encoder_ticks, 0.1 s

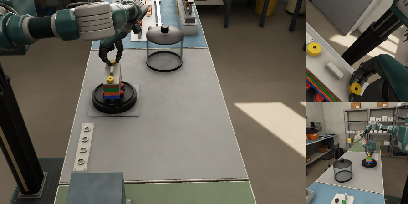R joints 103 14 -111 93 -46 91 57, 396 21 154, 1 0 -100, -98 -22 -1, 14, tips 13 32 124, 24 60 125, 5 63 125, -10 42 56, -22 41 51. Torso joints 737. Base. Camera 537 -1034 832, 1 76 -65, 100 -2 0
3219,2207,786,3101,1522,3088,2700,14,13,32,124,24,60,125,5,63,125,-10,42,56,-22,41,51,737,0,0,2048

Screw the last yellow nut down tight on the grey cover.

3226,2298,774,3151,1576,2925,2932,1,20,61,112,22,48,120,6,48,118,-11,43,56,-22,41,51,737,0,0,2048
